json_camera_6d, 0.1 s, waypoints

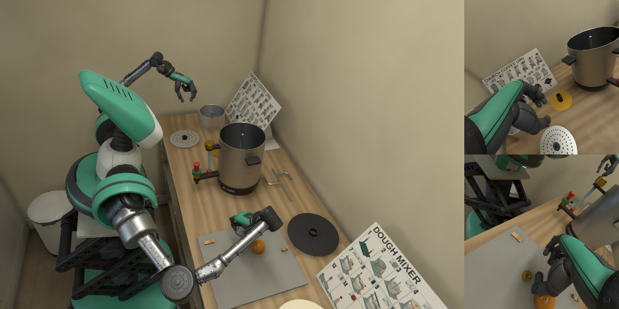R 25 300 1136, -14 79 59, -54 -56 62, 23, tips 16 20 106, 16 73 108, 6 44 74, -10 40 66, -21 39 60. L -216 -265 1472, 10 88 46, -98 15 -9, 25, tips 15 -27 124, 23 -66 126, 6 -67 125, -10 -40 66, -21 -39 60. Base. Camera 1034, 6 -77 -64
{"right": {"position": [0.025, 0.300, 1.136], "rotation": [-0.828, 0.239, -0.507, -0.544, -0.561, 0.624], "gripper": 0.023, "thumb": [0.016, 0.020, 0.106], "index": [0.016, 0.073, 0.108], "middle": [0.006, 0.044, 0.074], "ring": [-0.010, 0.040, 0.066], "little": [-0.021, 0.039, 0.060]}, "left": {"position": [-0.216, -0.265, 1.472], "rotation": [0.150, 0.442, -0.884, -0.984, 0.153, -0.090], "gripper": 0.025, "thumb": [0.015, -0.027, 0.124], "index": [0.023, -0.066, 0.126], "middle": [0.006, -0.067, 0.125], "ring": [-0.010, -0.040, 0.066], "little": [-0.021, -0.039, 0.060]}, "base": [0.000, 0.000, 0.000]}

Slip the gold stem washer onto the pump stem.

{"right": {"position": [0.037, 0.328, 1.153], "rotation": [-0.775, 0.355, -0.524, -0.628, -0.526, 0.573], "gripper": 0.023, "thumb": [0.016, 0.020, 0.106], "index": [0.016, 0.074, 0.108], "middle": [0.006, 0.043, 0.075], "ring": [-0.010, 0.040, 0.066], "little": [-0.020, 0.039, 0.060]}, "left": {"position": [-0.215, -0.264, 1.472], "rotation": [0.149, 0.451, -0.880, -0.985, 0.150, -0.090], "gripper": 0.025, "thumb": [0.015, -0.027, 0.124], "index": [0.024, -0.067, 0.126], "middle": [0.006, -0.067, 0.125], "ring": [-0.010, -0.040, 0.066], "little": [-0.022, -0.040, 0.058]}, "base": [0.000, 0.000, 0.001]}
